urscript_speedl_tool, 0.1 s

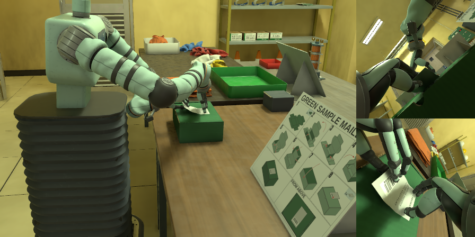R 109 467 1368, 18 98 1, 7 -3 100, 40, tips 12 13 104, 17 66 105, 4 66 105. L 34 454 1361, 87 48 12, -47 88 -7, 0, tips 12 -34 104, 17 -44 106, 3 -46 105. Base. Camera 564, 0 35 94, 100 0 0

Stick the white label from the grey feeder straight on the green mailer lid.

speedl(in_tool([0.000, 0.000, 0.000, 0.00, 0.00, 0.00]), a=5) # right
rq_move(130) # right
set_thumb([0.000, 0.000, 0.000]) # right
set_index([0.000, 0.000, 0.000]) # right
set_middle([0.000, 0.000, 0.000]) # right
speedl(in_tool([0.000, -0.009, -0.005, 0.00, 0.00, 0.00]), a=5) # left
rq_move(234) # left
set_thumb([-0.001, 0.050, 0.002]) # left
set_index([0.004, -0.062, 0.001]) # left
set_middle([-0.001, -0.044, -0.002]) # left
set_base([0.000, 0.000, 0.00])
